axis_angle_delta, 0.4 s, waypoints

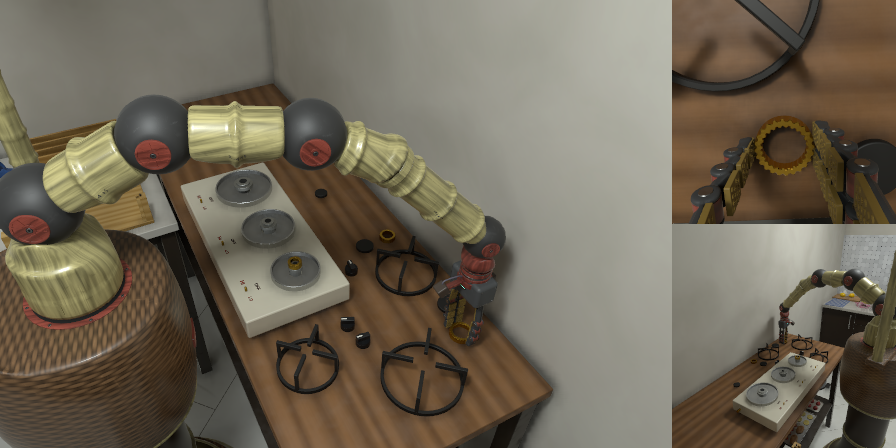R 782 -86 32, 0 0 -100, -19 98 0, 52. Base. Camera 310 -748 1008, 20 73 -66, 96 -27 -1

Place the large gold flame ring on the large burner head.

position: -2.9 4.2 5.2; rotation: 0.14 -0.30 -0.94 0.6; gripper: 4.0
base: 0.0 -0.1 0.0
